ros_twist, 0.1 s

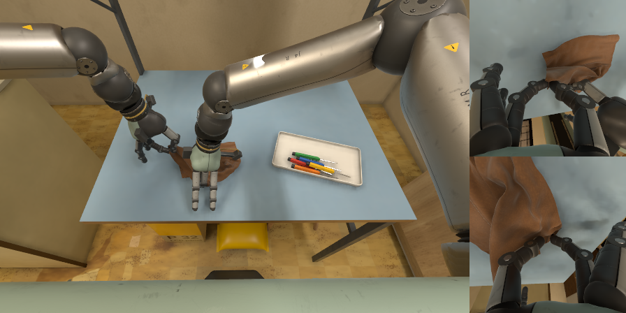R 435 101 21, -10 26 -96, -98 -20 4, 8, tips 0 -14 145, 23 101 131, 0 12 146, -23 95 136. L 501 190 77, 0 -24 -97, 0 -97 24, 0, tips 0 11 145, 23 -78 145, 0 -5 147, -23 -77 145. Base. Camera 127 1 573, 57 -1 -82, -1 -100 0

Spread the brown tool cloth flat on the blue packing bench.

right_twist: {linear: {x: 0.000, y: 0.000, z: 0.000}, angular: {x: 0.00, y: 0.00, z: 0.00}}
right_gripper: {position: 0.008}
right_thumb: {thumb_x: 0.000, thumb_y: 0.000, thumb_z: 0.000}
right_index: {index_x: 0.000, index_y: 0.000, index_z: 0.000}
right_middle: {middle_x: 0.000, middle_y: 0.000, middle_z: 0.000}
right_ring: {ring_x: 0.000, ring_y: 0.000, ring_z: 0.000}
left_twist: {linear: {x: 0.002, y: -0.011, z: 0.009}, angular: {x: 0.00, y: 0.00, z: 0.00}}
left_gripper: {position: 0.000}
left_thumb: {thumb_x: 0.000, thumb_y: 0.000, thumb_z: 0.000}
left_index: {index_x: 0.000, index_y: 0.000, index_z: 0.000}
left_middle: {middle_x: 0.000, middle_y: 0.000, middle_z: 0.000}
left_ring: {ring_x: 0.000, ring_y: 0.000, ring_z: 0.000}
cmd_vel: {linear: {x: 0.000, y: 0.000}, angular: {z: 0.00}}
